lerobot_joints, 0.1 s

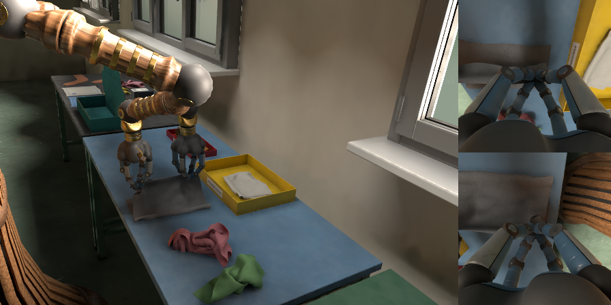R joints 28 73 -129 120 50 -69 -28, 422 -40 108, 5 0 -100, -70 72 -3, 8, tips 0 -12 180, 9 -1 179, 0 15 179, -12 3 180. L joints 17 65 -105 86 62 -74 -59, 626 -49 108, 5 1 -100, 72 70 4, 10, tips 0 16 176, 14 1 176, 0 -13 175, -12 0 175. Torso joints 547. Base. Camera 84 -1303 808, 46 79 -40, 88 -47 6
{"right_j1.pos": 28.0, "right_j2.pos": 73.1, "right_j3.pos": -128.7, "right_j4.pos": 119.7, "right_j5.pos": 50.4, "right_j6.pos": -68.8, "right_j7.pos": -28.0, "right_grip.pos": 4, "right_thumb_x.pos": 0.0, "right_thumb_y.pos": -12.4, "right_thumb_z.pos": 180.4, "right_index_x.pos": 9.2, "right_index_y.pos": -0.8, "right_index_z.pos": 178.8, "right_middle_x.pos": -0.2, "right_middle_y.pos": 15.1, "right_middle_z.pos": 179.2, "right_ring_x.pos": -11.6, "right_ring_y.pos": 3.3, "right_ring_z.pos": 180.1, "left_j1.pos": 17.1, "left_j2.pos": 64.5, "left_j3.pos": -105.4, "left_j4.pos": 85.6, "left_j5.pos": 61.7, "left_j6.pos": -73.8, "left_j7.pos": -59.4, "left_grip.pos": 5, "left_thumb_x.pos": 0.0, "left_thumb_y.pos": 15.8, "left_thumb_z.pos": 175.5, "left_index_x.pos": 14.4, "left_index_y.pos": 0.7, "left_index_z.pos": 175.9, "left_middle_x.pos": -0.3, "left_middle_y.pos": -13.3, "left_middle_z.pos": 175.4, "left_ring_x.pos": -11.8, "left_ring_y.pos": -0.4, "left_ring_z.pos": 174.7, "t1.pos": 546.7, "forward.pos": 0.0, "left.pos": 0.0, "turn_left.pos": 0.0}

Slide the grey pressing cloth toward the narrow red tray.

{"right_j1.pos": 28.0, "right_j2.pos": 73.1, "right_j3.pos": -128.7, "right_j4.pos": 119.9, "right_j5.pos": 50.0, "right_j6.pos": -69.1, "right_j7.pos": -27.6, "right_grip.pos": 0, "right_thumb_x.pos": 0.0, "right_thumb_y.pos": -1.1, "right_thumb_z.pos": 174.3, "right_index_x.pos": -1.6, "right_index_y.pos": 0.2, "right_index_z.pos": 172.5, "right_middle_x.pos": 0.1, "right_middle_y.pos": 2.5, "right_middle_z.pos": 172.3, "right_ring_x.pos": 2.6, "right_ring_y.pos": 0.1, "right_ring_z.pos": 172.3, "left_j1.pos": 17.1, "left_j2.pos": 64.6, "left_j3.pos": -105.4, "left_j4.pos": 85.8, "left_j5.pos": 61.2, "left_j6.pos": -73.7, "left_j7.pos": -59.1, "left_grip.pos": 0, "left_thumb_x.pos": 0.0, "left_thumb_y.pos": 14.4, "left_thumb_z.pos": 174.8, "left_index_x.pos": 10.0, "left_index_y.pos": 0.3, "left_index_z.pos": 173.6, "left_middle_x.pos": 0.4, "left_middle_y.pos": -9.9, "left_middle_z.pos": 173.6, "left_ring_x.pos": -9.1, "left_ring_y.pos": 0.1, "left_ring_z.pos": 173.4, "t1.pos": 546.7, "forward.pos": 0.0, "left.pos": 0.1, "turn_left.pos": 0.0}
